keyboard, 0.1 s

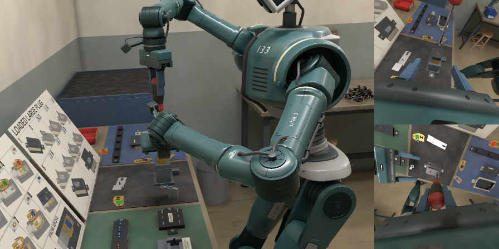R -99 274 1160, 0 100 -2, -57 2 82, 29. L -88 422 1064, -10 57 81, 99 -1 13, 77. Base. Camera 554, -1 31 95, 100 4 0

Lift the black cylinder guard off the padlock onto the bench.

R> e12 x29
